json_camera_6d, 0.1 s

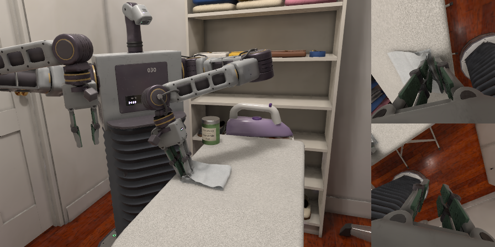R -267 36 771, 4 96 29, -91 15 -37, 30. L -4 136 878, 37 92 16, -87 28 40, 16. Camera 1283, -4 -96 -28
{"right": {"position": [-0.267, 0.036, 0.771], "rotation": [0.402, 0.246, -0.882, -0.915, 0.152, -0.375], "gripper": 0.030}, "left": {"position": [-0.004, 0.136, 0.878], "rotation": [-0.318, 0.285, -0.904, -0.873, 0.283, 0.396], "gripper": 0.016}}

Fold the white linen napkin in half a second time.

{"right": {"position": [-0.267, 0.036, 0.771], "rotation": [0.402, 0.246, -0.882, -0.915, 0.151, -0.375], "gripper": 0.030}, "left": {"position": [-0.008, 0.133, 0.879], "rotation": [-0.319, 0.287, -0.903, -0.898, 0.215, 0.385], "gripper": 0.016}}
